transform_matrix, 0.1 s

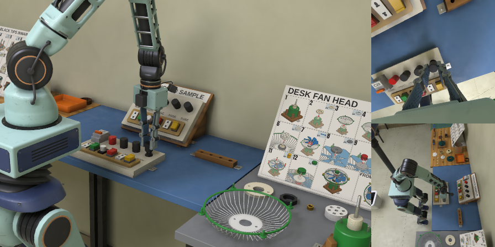R 414 -94 72, 0 0 -100, -13 -99 0, 24. Base. Camera -805 -987 704, 79 50 -35, 54 -84 5
matrix: 0.991 -0.130 0.000 0.414 -0.130 -0.991 -0.002 -0.094 0.001 0.002 -1.000 0.072; gripper: 0.024
base: 0.000 0.000 0.000

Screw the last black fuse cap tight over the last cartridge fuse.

matrix: 0.991 -0.130 0.002 0.414 -0.130 -0.991 -0.003 -0.094 0.002 0.003 -1.000 0.066; gripper: 0.000
